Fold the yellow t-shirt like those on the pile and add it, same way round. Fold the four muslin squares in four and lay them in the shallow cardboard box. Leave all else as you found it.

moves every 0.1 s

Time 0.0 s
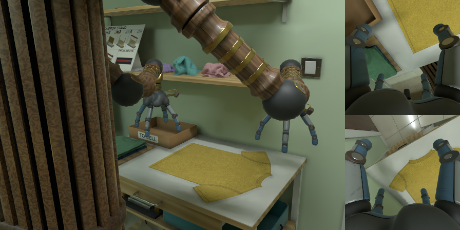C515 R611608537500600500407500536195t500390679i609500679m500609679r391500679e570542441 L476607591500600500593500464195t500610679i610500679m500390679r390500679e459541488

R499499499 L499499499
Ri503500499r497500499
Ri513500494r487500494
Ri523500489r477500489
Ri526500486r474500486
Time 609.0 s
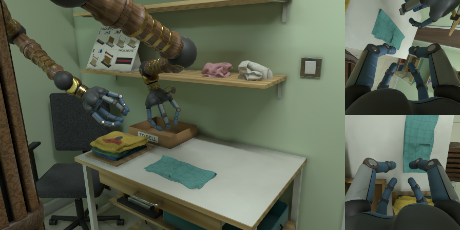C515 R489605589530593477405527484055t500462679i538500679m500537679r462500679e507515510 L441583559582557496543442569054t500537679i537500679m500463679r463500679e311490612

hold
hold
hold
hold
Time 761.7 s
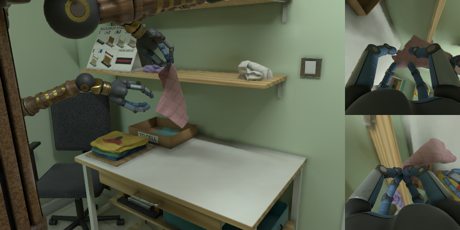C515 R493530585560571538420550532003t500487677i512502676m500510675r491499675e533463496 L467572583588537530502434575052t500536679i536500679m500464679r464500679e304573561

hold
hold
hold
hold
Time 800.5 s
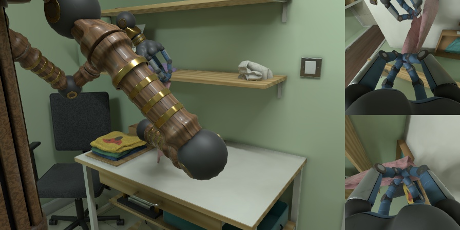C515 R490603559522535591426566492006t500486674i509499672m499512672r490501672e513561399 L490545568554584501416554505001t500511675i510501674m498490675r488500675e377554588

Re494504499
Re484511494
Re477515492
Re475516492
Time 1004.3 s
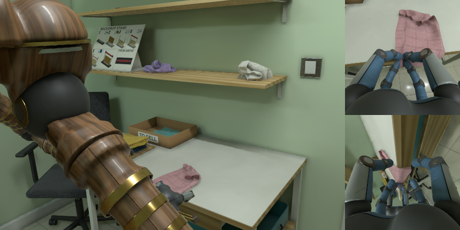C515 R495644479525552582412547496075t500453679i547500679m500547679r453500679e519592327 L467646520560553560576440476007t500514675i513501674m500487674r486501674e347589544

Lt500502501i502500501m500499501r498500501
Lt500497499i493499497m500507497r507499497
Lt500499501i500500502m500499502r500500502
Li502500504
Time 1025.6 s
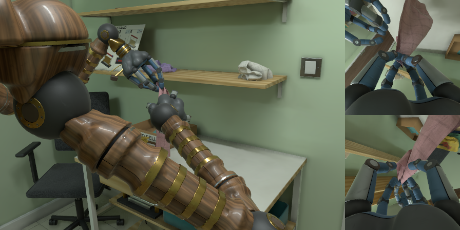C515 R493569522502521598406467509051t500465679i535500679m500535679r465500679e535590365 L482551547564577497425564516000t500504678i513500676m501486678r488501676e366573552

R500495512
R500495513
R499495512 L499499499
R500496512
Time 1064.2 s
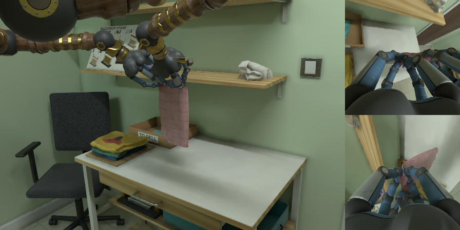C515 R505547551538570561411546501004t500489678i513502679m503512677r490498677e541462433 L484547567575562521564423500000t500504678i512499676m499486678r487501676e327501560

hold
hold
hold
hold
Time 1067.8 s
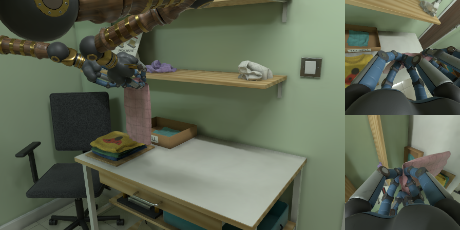C515 R464545556547553570419558511004t500489678i513502679m503512677r490499677e517468463 L443545572584546528551416484000t500504678i512499676m499486678r487501676e282492542

B510509500
B519517499
B528524499
B534530500
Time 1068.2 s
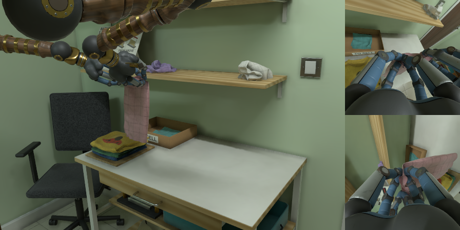C515 R464545568547553570419558511004t500489678i513502679m503512677r490499677e517469473 L443545584584546528552416483000t500504678i512499676m499486678r487501676e282492552

B538535500
B541537500
B542537500
B540536500
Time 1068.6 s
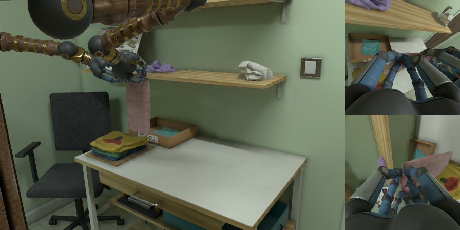C515 R461545593547553570419558510004t500489678i513502679m503512677r490499677e515468497 L441545609584546528551416484000t500504678i512499676m499486678r487501676e280492576

R501498496 B537533500
B532529500
B526523500
B519517500
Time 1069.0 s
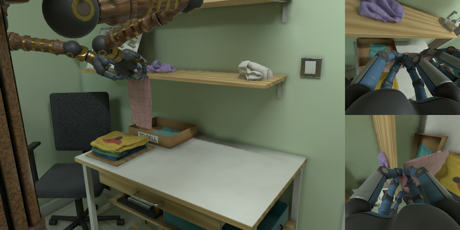C515 R460545611548553570419558511004t500489678i513502679m503512677r490499677e513468517 L439545627584546527551416484000t500504678i512499676m499486678r487501676e278492596

B510509500
L500497496501500500500
hold
hold
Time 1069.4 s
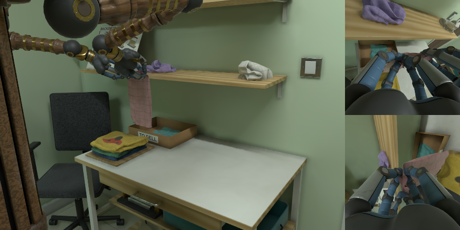C515 R460545612548553570419558511004t500489678i513502679m503512677r490499677e513468520 L439544628584546528551416483000t500504678i512499676m499486678r487501676e278492599

hold
hold
hold
hold
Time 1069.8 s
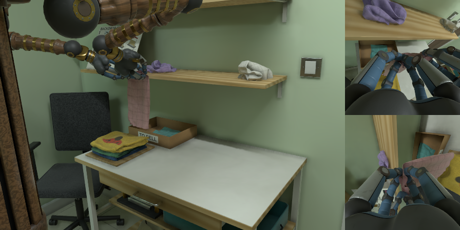C515 R460545613548553570419558511004t500489678i513502679m503512677r490499677e513468520 L439545629584546528551416483000t500504678i512499676m499486678r487501676e278492599

hold
L501498496
hold
L500499499
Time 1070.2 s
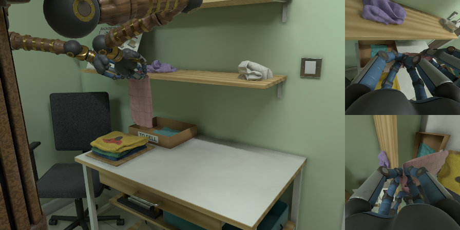C515 R460545613548553570419558511004t500489678i513502679m503512677r490499677e513468520 L439545629584546528551416483000t500504678i512499676m499486678r487501676e278493599

hold
hold
hold
hold
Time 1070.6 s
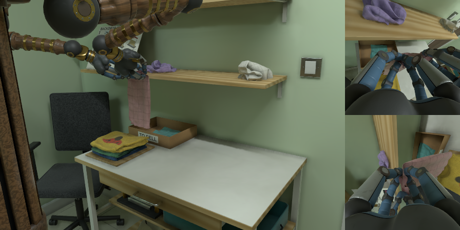C515 R460545613547553570419558511004t500489678i513502679m503512677r490499677e513468520 L439545629584546528551416483000t500504678i512499676m499486678r487501676e278492599

hold
hold
hold
hold
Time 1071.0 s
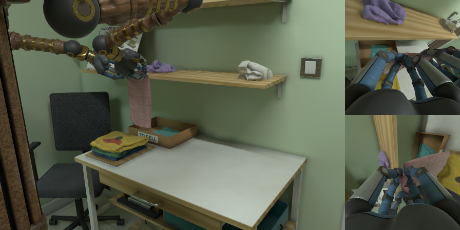C515 R460545613548553570419558511004t500489678i513502679m503512677r490499677e513468520 L439545629584546528551416483000t500504678i512499676m499486678r487501676e278492599

hold
hold
R501503501501499500500 L500503500501499500500
R501508504502499500500 L501508503503498500500
R502513507503498499500 L502513507504497501500
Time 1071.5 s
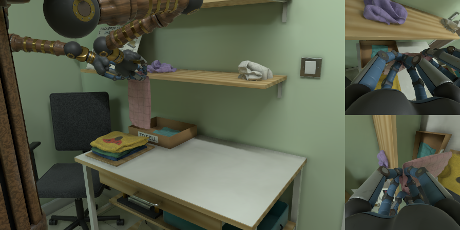C515 R460547614547552571419558511004t500489678i513502679m503512677r490499677e513470520 L439547630584545530552416482000t500504678i512499676m499486678r487501676e278496599

R503516509503497499500 L503517509505496501500e508524501
R504517510503497500500 L504519510506495501500e508525501
R504517509504497500500 L504518510506495501500e509527500
R504517509504498499500 L504518509505496500500
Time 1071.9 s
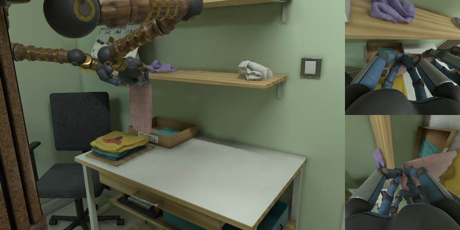C515 R461555619544548576419558510004t500489678i513503679m503512677r490499677e513476521 L441555635581544539554419479000t500504678i512499676m499486678r487501676e281507599

R504517509504498499500 L504518509505496500500
R504518510504498498500 L504518510504497499500
R505517511504498498500e494513506 L504517510504498498500
R505518510503498498500 L504518511504498498500
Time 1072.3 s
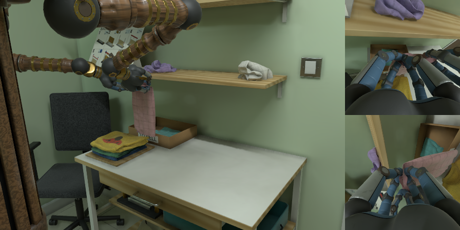C515 R463563625544543579421560512004t500489678i513503679m503512677r490499677e511482523 L443563641580540545554419476000t500504678i512499676m499486678r487501676e284520596

R505517510503499498500 L505518511504498498500
R507517509504499498500 L506518510504497499500e511525494
R508517509504499498500 L507517509504497499500e512519497
R508518509503499498500 L508517509503499498500
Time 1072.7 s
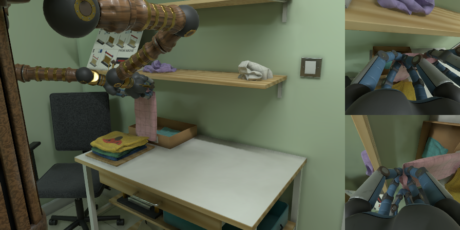C515 R466571630544537582422562513004t500489678i513503679m503512677r490499677e509489524 L445572646579536549553419474000t500504678i512499676m499486678r487501676e288531593

R508518508 L508517509502500498500
R509517508502500499500 L507517509502499499500
R508517508502500499500 L508517509503499499500
R509518508502500499500 L508518509502500499500
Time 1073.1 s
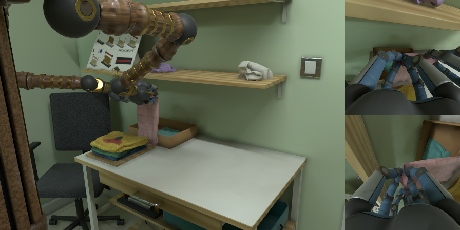C515 R469579635544534583423563515004t500489678i513503679m503512677r490499677e507496525 L449580651580532551551419471000t500504678i512499676m499486678r487501676e293540591

R510517509502500498500e492514504 L508517509502500498500
R509516510502500498500e490513505 L509516510
R509515510502500499500e492514503 L509516511502500499500
R511515510e493514502 L510515511502500499500
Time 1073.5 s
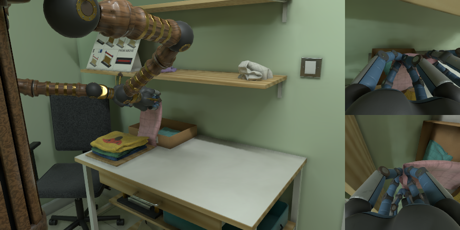C515 R473587640545531584425564517003t500489678i513503679m503512677r490499677e504502526 L453588656581530551549419469000t500504678i512499676m499486678r487501676e298547588

R511514511501500500500e493513502 L510514511
R511513512e493513502 L510513512
R511513512e495518499 L511513512
R512512513501500499500e497525494 L511511513501499499500
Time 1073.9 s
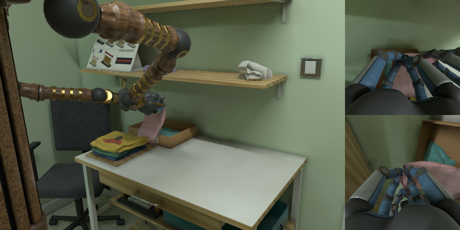C515 R478594647545530584425564517003t500489678i513503679m503512677r490499677e502508526 L458595662581529551549419468000t500504678i512499676m499486678r487501676e306552588

R513510513 L512510513
R513509513 L512509514501500500500
R513507514 L512507515
R513506515500499501500 L513506515
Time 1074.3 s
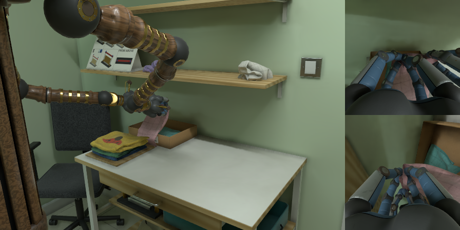C515 R484599654546529584426565518003t500489678i513503679m503512677r490499677e499515526 L463599670581528552548419468000t500504678i512499676m499486678r487501676e314554590

R514505515499499501500 L513506514499500501500
R513504513 L512504513
R511502511 L510502512
R508500508 L507501509
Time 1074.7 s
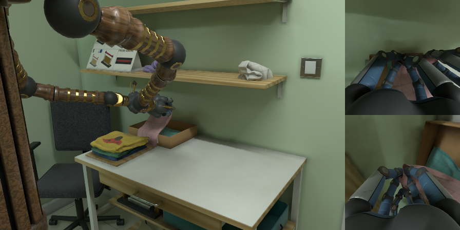C515 R489601661545530584425564517003t500489678i513503679m503512677r490499677e497517527 L468602676581529551549419468000t500504678i512499676m499486678r487501676e322553594

R506499505 L505500505
L503499502500499500500
hold
hold
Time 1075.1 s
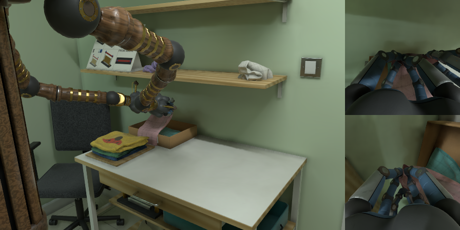C515 R490601662545530584425564517003t500489678i513503679m503512677r490499677e496517527 L470602678581529552549419469000t500504678i512499676m499486678r487501676e324553594

hold
L499498499
hold
R500498499
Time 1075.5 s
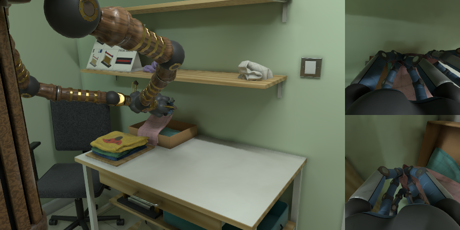C515 R490601662545530584425564517004t500489678i513503679m503512677r490499677e496517527 L470602678581529552549419469000t500504678i512499676m499486678r487501676e324552594

R500498500 L499498500
hold
hold
hold
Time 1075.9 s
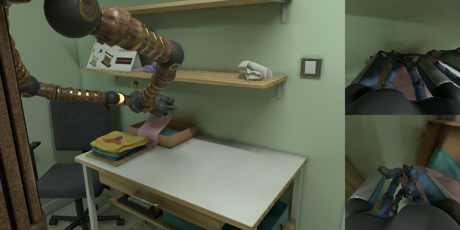C515 R490601663545530584425564517004t500489678i513503679m503512677r490499677e495517527 L469602679581529552549419469000t500504678i512499676m499486678r487501676e324552594

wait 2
R502499499 L501499500
R504499501500500501500 L503499502
R505499504e493500505 L504499504500500501500
R506499505 L505499506
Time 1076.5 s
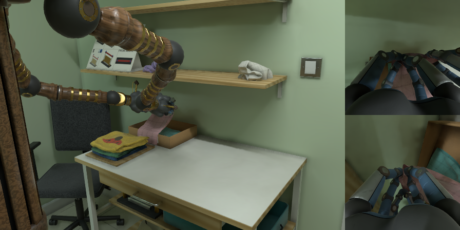C515 R492601664544531584425563517004t500489678i513503679m503512677r490499677e495517528 L471602680580529552549419469000t500504679i512499676m499486678r487501676e325551596

R505499505499500500500 L506500506
R507500505 L506499506
R506499505 L506499506
R506499505 L506499505500500501500
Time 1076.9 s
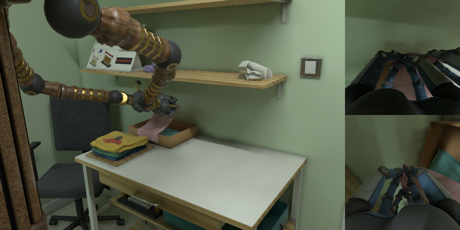C515 R494602667545531584425564516004t500489678i513503679m503512677r490499677e493518529 L473603684580530551550419469000t500504678i512499676m499486678r487501676e330550597

R506499505500501501500 L505499506
R506499505 L506499506
R506499504 L505500505
R505499503 L504499504
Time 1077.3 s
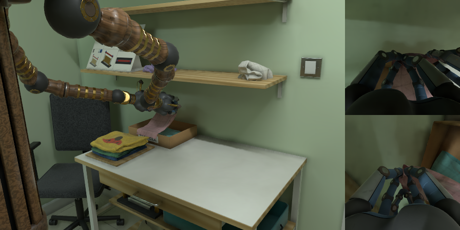C515 R497602671545532583424563517004t500489678i513503679m503512677r490499677e490519530 L476603687580530551550419469000t500504679i512499676m499486678r487501676e334549599

R504499502 L504499502
R502499500499500500500 L502499501
hold
R500498499 L500498499
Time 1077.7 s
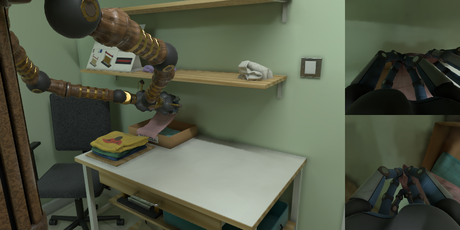C515 R498602672545533583424563516004t500489678i513503679m503512677r490499677e489519530 L477603688580530551550419469000t500504679i512499676m499486678r487501676e335548600

hold
hold
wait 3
L500499498
hold
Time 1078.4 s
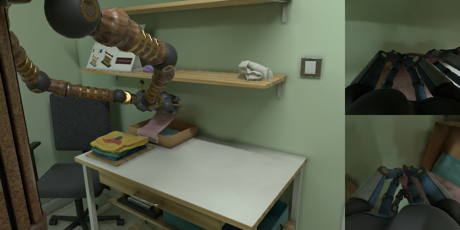C515 R498602672545533583424563516003t500489678i513503679m503512677r490499677e489519530 L477603688580530551550419469000t500504678i512499676m499486678r487501676e335548599

hold
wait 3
R501499498 L501499500499500501500
R502499500 L502499501
R502500501 L503499502
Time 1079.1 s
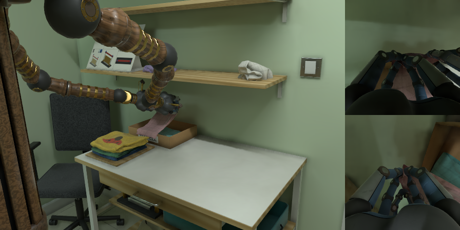C515 R498602672545533583424563516004t500489678i513503679m503512677r490499677e489519530 L477603689580531551551419470000t500504678i512499676m499486678r487501676e336547601

R503500502 L503500502
R503500502500499501500 L503500503
R503500502 L503499503499500500500
R504500502 L503499503
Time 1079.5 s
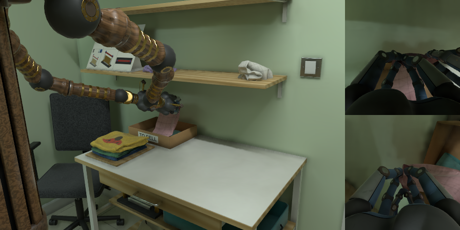C515 R500603674544533583424563516003t500489678i513503679m503512677r490499677e487520531 L479604690580532551551419471000t500504678i512499676m499486678r487501676e339546601

R503500502 L503499502
R503500501 L503500502500500501500
R502500501 L502500502
L501499501
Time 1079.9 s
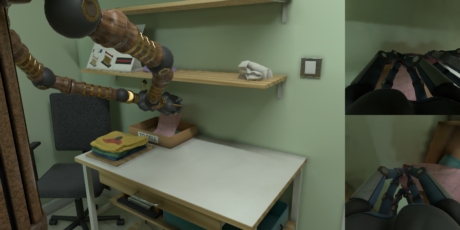C515 R501604676544533583424563515003t500489678i513503679m503512677r490499677e485522531 L480604692580533551551419471000t500504678i512499676m499486678r487501676e341545602

R501499499 L501498500
hold
hold
R500498498
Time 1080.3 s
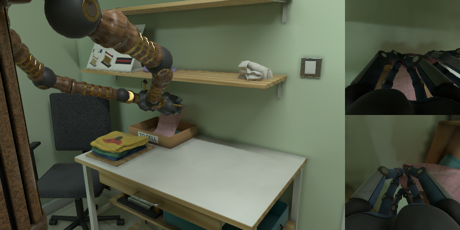C515 R501604676544533583424563515003t500489678i513503679m503512677r490499677e484522531 L480604692580533551551419471000t500504678i512499676m499486678r487501676e342545603

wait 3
R501498498 L500498499
R502497499 L501497500
R502495501 L502496501
R502494501 L502495502500500499500
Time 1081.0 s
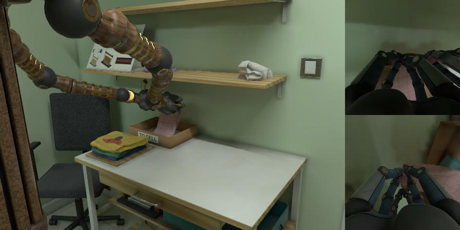C515 R502604677544533583424563516003t500489678i513503679m503512677r490499677e484522531 L481604693580533551551419471000t500504678i512499676m499486678r487501676e342544603

R502495501 L502495502501500499500
R503495501 L502495501
R503495501 L502495501
R502495500 L502495501
